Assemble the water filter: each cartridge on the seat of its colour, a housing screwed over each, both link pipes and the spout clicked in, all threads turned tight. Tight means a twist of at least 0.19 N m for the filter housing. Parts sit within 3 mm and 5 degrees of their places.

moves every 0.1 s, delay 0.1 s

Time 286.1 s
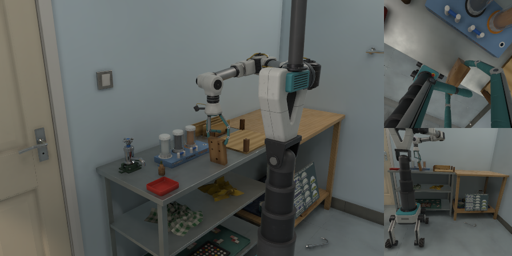C517 R525641637501600501565499576098t500553654i550527701m451528701e591554693

hold
hold
hold
hold
hold
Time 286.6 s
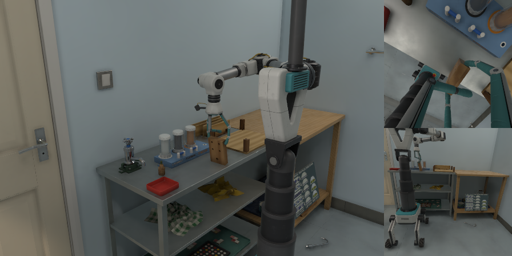C517 R525641637500600500565500576098t500553654i549528700m451528701e591554693

R501498501499502501500
R503495504498505502500
R504495510498515503500
R505496515497527503500
R506496520498541504500
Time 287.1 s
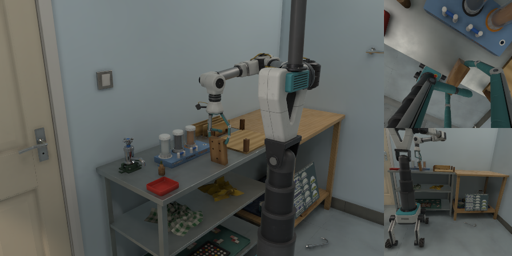C517 R525640639498600498572503570098t500553654i549528701m450528701e597555695

R508496524498551504500
R510496526499557504500e537499506
R512497527499559504500e535499504
R513497527500559504500e533498503
R515497527501560504500e531500502
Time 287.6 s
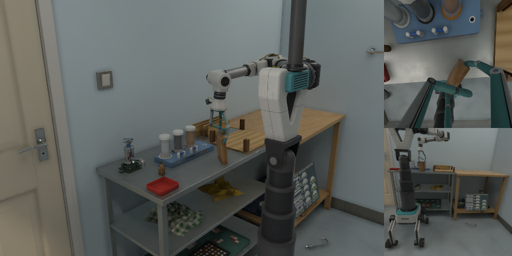C517 R529640650491600499600509503098t500553654i549528701m450528701e611555697

R517497526502560503500e528498502
R519497524502560503500e525499501
R520498522503559502500e520500501
R521498521503559502500e516499500
R523498519503559501500e514501500
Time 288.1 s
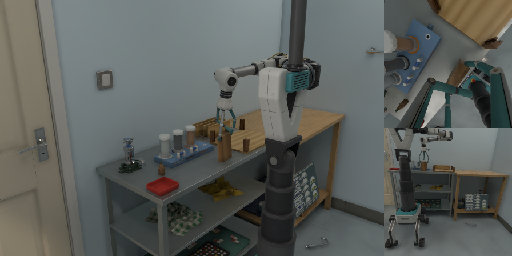C517 R536639661490599511567515427099t500553654i549528701m450528701e620555697

R523497518502559500500e513501500
R524498516501559500500e514503500
R524498515501558499500e512502500
R524498514501558499500e514503500
R524498513501555499500e517502500
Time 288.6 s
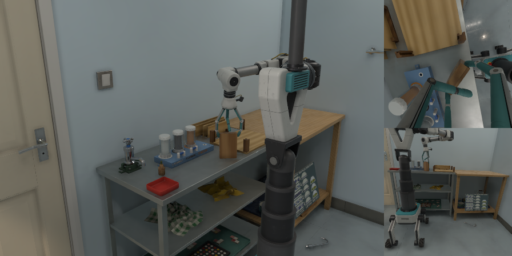C517 R547639670502599517491517402099t500553654i549528701m450528701e624555697

R520498511500546500500e518501499
R517498509500535500500
R513501507500521500500
R509503506
R505503503
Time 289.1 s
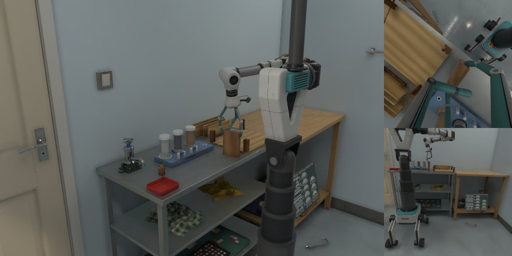C517 R555639674510599514441517421099t500553654i549528701m450528701e629556697

R502502501500501500500
hold
R500501499
hold
hold
R497499495504499497500
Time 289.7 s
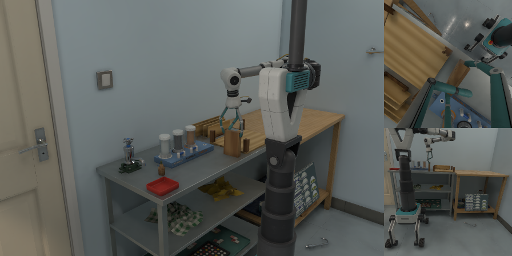C517 R555640675510599513440517422098t500553654i549528701m450528701e630556697

R494498490507499494500
R487498481513499490500
R482498475517500487500
R479499471518500486500
R478501471517500487500e416498487
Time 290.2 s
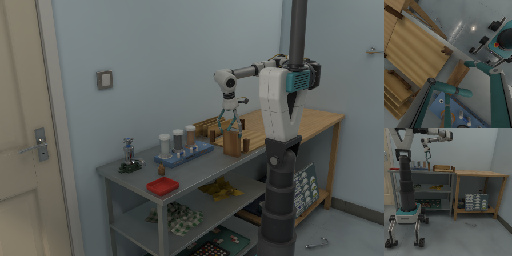C517 R552639671521594527443534425098t500553654i549527700m450527701e607556696

R479505472512500491500e431498485
R481509474
R483513476501500499500
R485516478497500503500
R487519481492499506500
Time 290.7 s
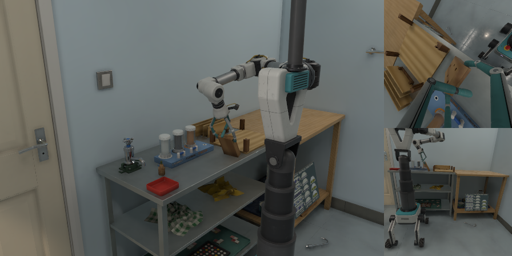C517 R544642661530588538446548431098t500553654i549528701m450528701e586557691

R489522484489499509500
R492526488486500511500
R494528491486500511500
R497530494486500511500
R498530496486500511500
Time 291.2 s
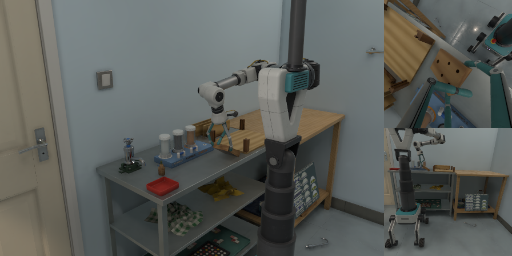C517 R540653654518596523442529424099t500553654i549528701m450528701e594565693

R499530498486500511500
R500529499487500511500
R500526500489500509500e535512503
R501520499492500507500
R500513499495500505500
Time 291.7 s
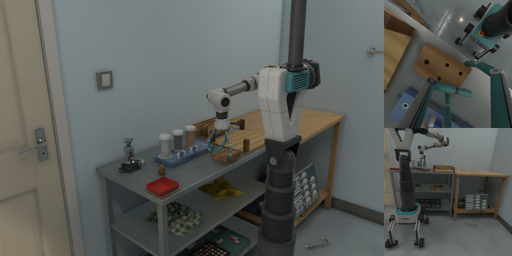C517 R538666653504600505439506421099t500553654i549528701m450528701e609571695

R500508498496500503500
hold
hold
R500501499
hold
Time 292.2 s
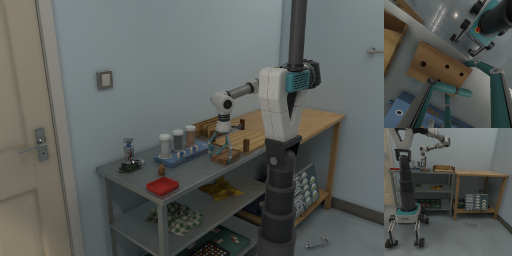C517 R538669653500600500439500421098t500553654i549527701m450528701e612572695

hold
Ri507504500m493504500
hold
Ri507504500
Ri506504499m494503499
Ri503502499m497502499
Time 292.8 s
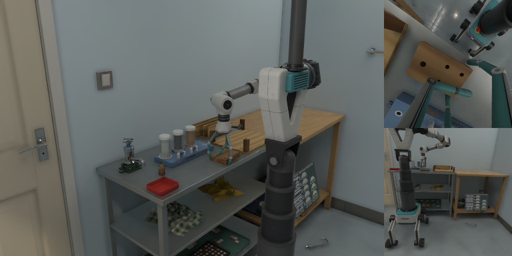C517 R538669653501600500439500421110t500553654i557532700m443532701e612572695

hold
Rm500501500
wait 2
R500493498
R500485498
R500474499
R502467500
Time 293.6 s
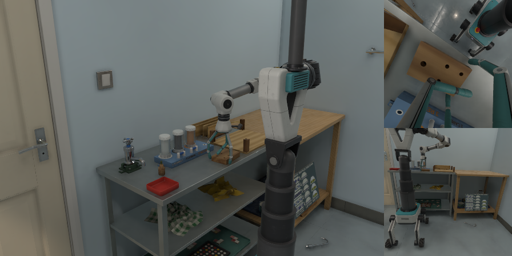C517 R538667652501600500439501421113t500553654i558533700m441534700e612571695

R509466504500498501500
R519470508500495500500
R534473516500490500500
R545474522500486500500
R553475527500482500500e572481494
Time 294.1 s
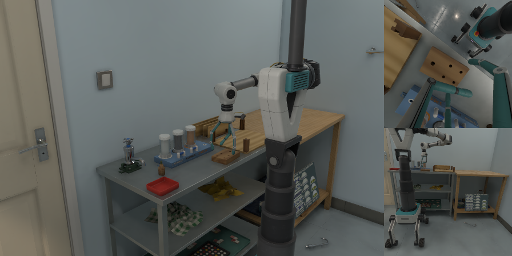C517 R545654656500600500445500417113t500553654i558533700m441534700e625564696

R557476528500479500500e576481488
R558478528500477499500e577483483
R558479529500476499500e577486477
R558480528500475499500
R558480529500474500500
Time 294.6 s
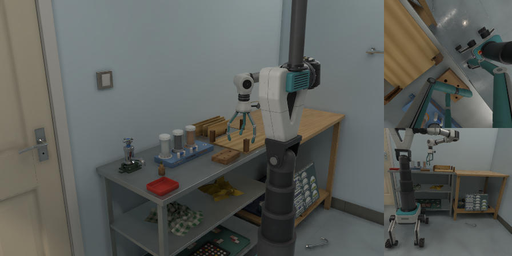C517 R569645669500600500473500404113t500553654i558533700m441534700e656558690

R558480528500474500500
R559481529501475500500
R559482529501476499500
R558483529500478499500
R557486529500481499500
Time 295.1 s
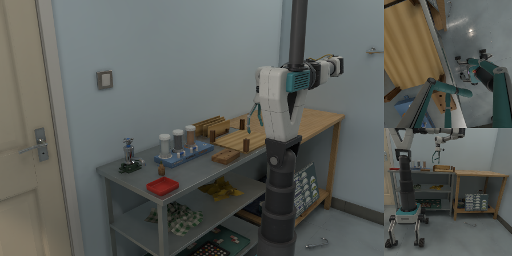C517 R593638682499600500508500400113t500553654i558533700m441534700e683555673

R553489527500484499500
R542495520501488500500e530502467
R528500514501492500500
R515502507
hold
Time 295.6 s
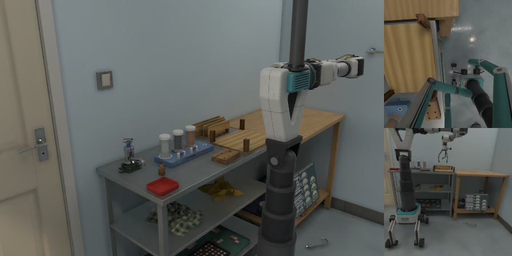C517 R611635691499600500527500404113t500553654i558533700m441534700e695555661

hold
hold
hold
B500498500
B498493500
B496486500
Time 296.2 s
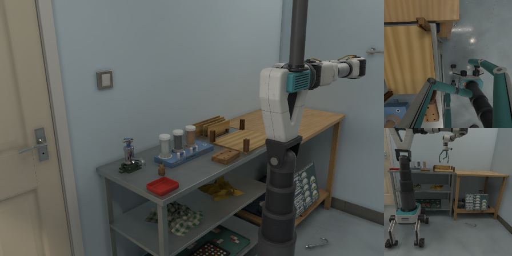C517 R612635692500600500528500404113t500553654i558533700m441534700e696555661

B493478500
B491471500
B489464500
B487459500
B485454500
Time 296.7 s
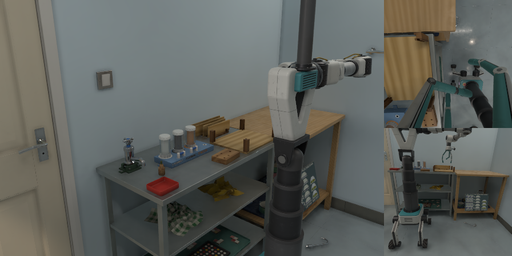C517 R626636700500600500528500404113t500553654i558533700m441534700e711555669

B484449500
B483445500
B481442500
B480439500
B480437500
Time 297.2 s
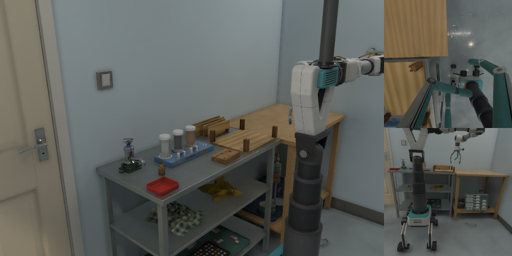C517 R653636715500600500528500404113t500553654i558533700m441534700e739555684

B480436500
B480436500
B481437500
B481440500
B482443500
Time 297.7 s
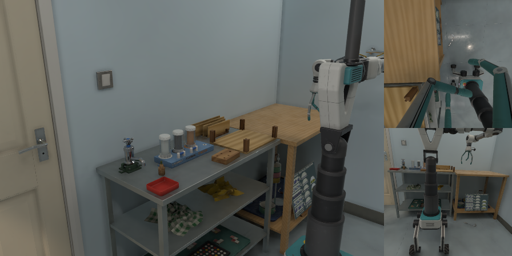C517 R685636732500600500528500404113t500553654i558533700m441534700e770555702

B483446500
R498498497 B484450500
B485454500
B487460500
B490466500
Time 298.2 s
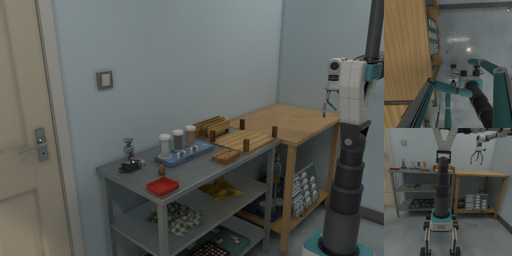C517 R710636746500600500528500404113t500553654i558533700m441534700e794555715

B492473500
B494480500
B496488500
B498495500
hold
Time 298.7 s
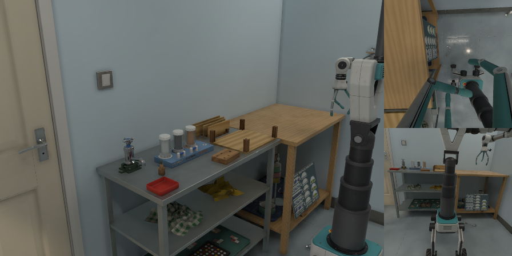C517 R720636752500600500528500404113t500553654i558533700m441534700e803555720

hold
hold
hold
hold
R504504497t500451536i496498500m503498500
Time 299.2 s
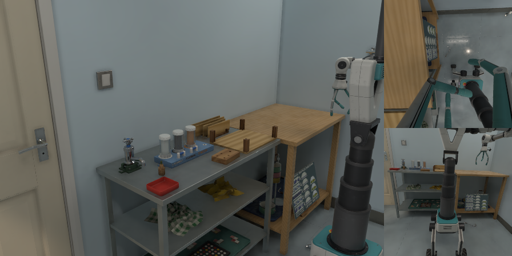C517 R720635751500600500528500404113t500553654i558533700m441534700e803555720

R508511493500501500500t500418545i491495500m508495500
R513524488t500427536i490495500m509495500
R517538484500502500500i490495500m509495500
R517550484500502500500i490494500m510495500
R515559486500502500500i490494500m510494500e503500496
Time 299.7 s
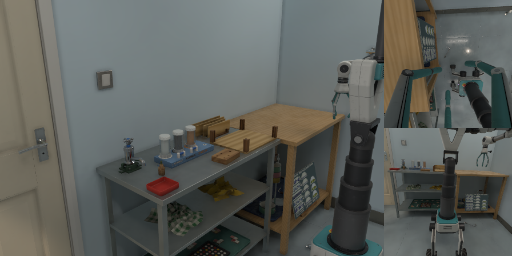C517 R724645748500600500526500403079t500473699i547527700m451528700e806554716

R511563489i490494500m510494500e498503504
R507566492500501500500i489494500m510494500
R504566495i489494500m510494500
R502567497i489494500m511494500
R501567498i495497500m510494500
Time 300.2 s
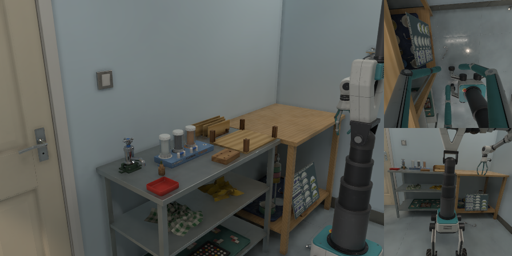C517 R728672745500600500524500403054t500472699i530518700m467519700e801556723

R500567498i496498500m505497500
R500566498t500502500i497498499m503499499
R500566498t500499500i498499500m501499500
R500566498t500499500
R500567499
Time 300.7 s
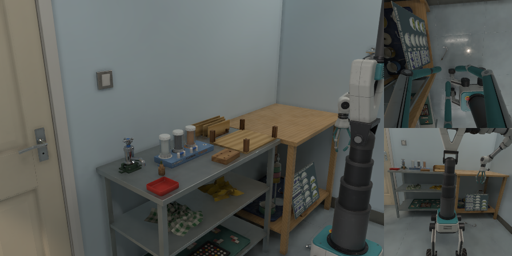C517 R728700745500600499524499403044t500472699i524514699m475514700e786563736

R500567498
R500567498
R500566498
R500566498
R499563498e458546506
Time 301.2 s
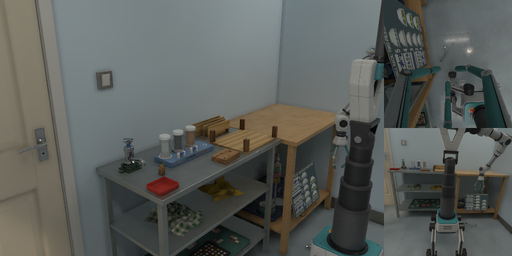C517 R728728745500600499524499403044t500472699i525514700m475514700e768578744

R500559498e462545501
R499546498
R500532498
R500517498
hold
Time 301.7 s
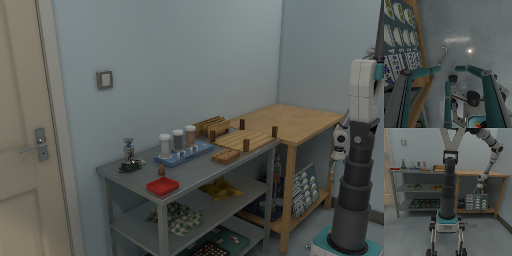C517 R728749744500600499524499403044t500472699i525514700m475514700e756592744

hold
hold
hold
hold
R499501498e504505498
R500505498e507511496
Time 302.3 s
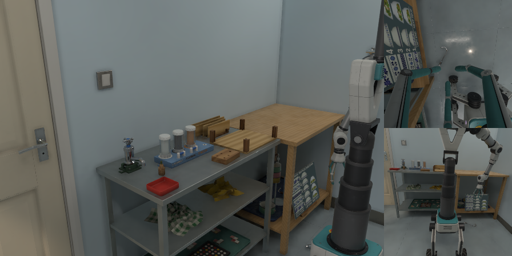C517 R728751745500600500524500403044t500472699i525514700m475514700e756593744

R500511498e509517496
R501515498e509521496
R500520498e508526496
R500524498e507529496
R501528498e505533496
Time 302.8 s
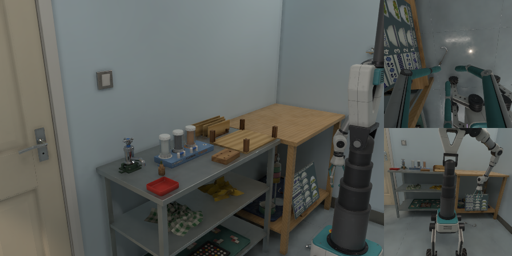C517 R728758744500600500524500403044t500472699i525514700m475514700e759602743

R501531498e504535496
R501530498500500500500e503534497
R501528498e503532498
R500524498e504528500
R500525498e503529500
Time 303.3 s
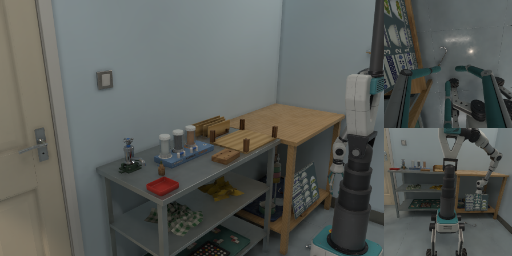C517 R729771744500600499524499403044t500472699i525514700m475514700e760615742

R500524497e503529500
R501526497e502529500
R500524498e502528501
R500526498500500499500e501530501
R500525498e502529501
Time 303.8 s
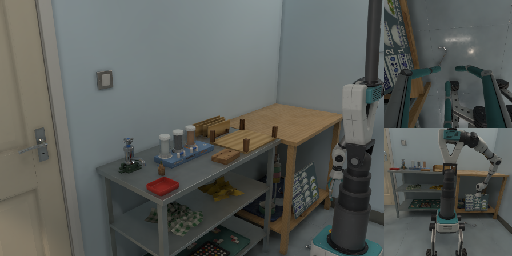C517 R729782744500600499524499403044t500472699i525514700m475514700e761626742

R501525498e502529501
R501526498500500500500e501529501
R500524498e501527502
R500525498e500528502
R500523498e501526503
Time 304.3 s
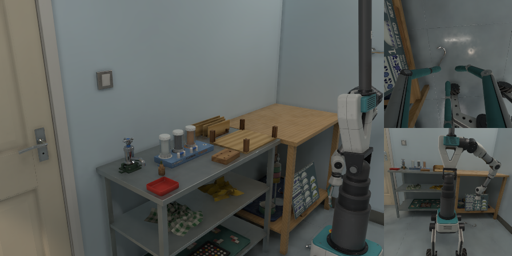C517 R729793744501600499524499403044t500472699i525514700m475514700e762637743

R501525498e501528502
R500525498e501528503
R501526498e500529503
R500525498e500528503
R500526498500500500500e499529503
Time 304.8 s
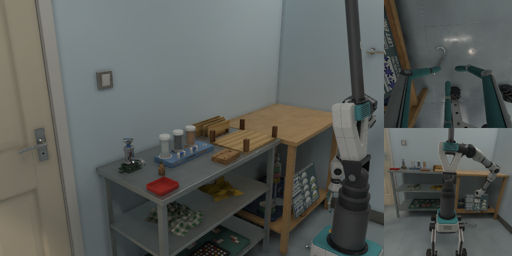C517 R729805743501600499524499403044t500472699i525514700m475514700e762648744

R500525498e500528503
R500525499e499528503
R500523499e500526503
R500523499e499526503
R500524499e499527503
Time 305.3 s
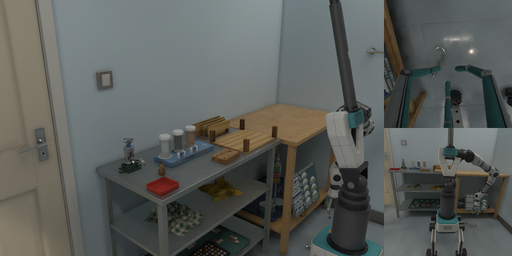C517 R729815743501600499524498403044t500472699i525514700m475514700e762659746

R500525499e499528503
R500525499e499528503
R499524499e499528503
R499524500e499527503
R499524500e499527503
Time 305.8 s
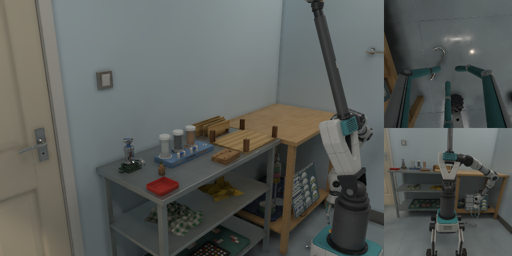C517 R729826743501600498524498403044t500472699i525514700m475514700e762670747

R499524501e499527503
R498522500e500526503
R498519500501500501500e501523503
R498514501e502519502
R498509501e503514499
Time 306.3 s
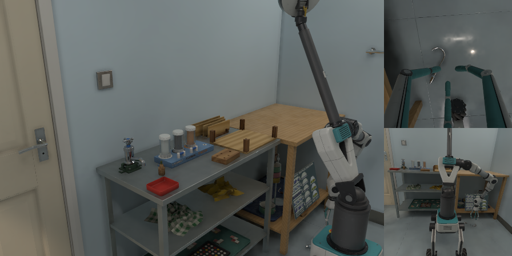C517 R729835744500600499524499403044t500472699i525514700m475514700e763679748

R498505502e502511497
hold
R499500499
hold
hold
R497503498501500500500t500501500i499499500m502499500
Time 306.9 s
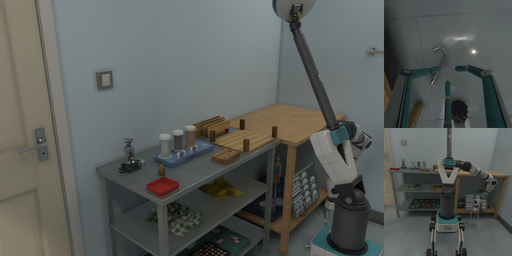C517 R728837745500600499524499403044t500472699i525514700m475514700e764681748

R492509498i498499499m503499499
R484519499t500510497i487493496m513493496
R477529500t500502500i498499500m502499500
R472539500t500506499i493496499m507496499
R470545499t500497502i505503502m495503502
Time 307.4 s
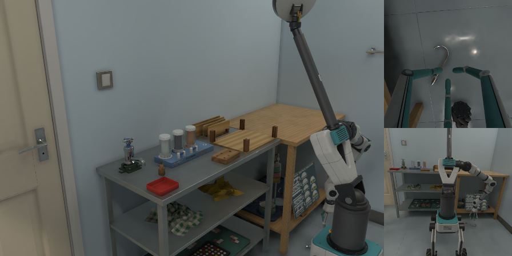C517 R722844745500600500524500403030t500477698i518510698m483510698e759691745

R474547499t500499501
R480545499i504502501
R488536500
R494525499
R497513500
